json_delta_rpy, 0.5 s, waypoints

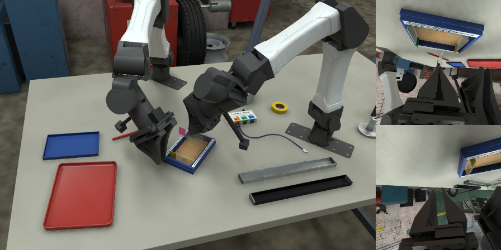R 473 -5 71, 2 70 -72, -100 1 -2, 17. L 349 14 84, 1 -73 -68, 100 2 0, 0. Camera 960 353 664, -68 -39 -62, -54 84 5

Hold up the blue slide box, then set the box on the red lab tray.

{"right": {"position": {"x": -55.7, "y": 11.5, "z": -24.7}, "rotation": {"roll": 0.4, "pitch": 1.7, "yaw": 5.0}}, "left": {"position": {"x": -58.9, "y": 9.1, "z": 72.4}, "rotation": {"roll": -5.7, "pitch": -0.2, "yaw": -14.2}}}
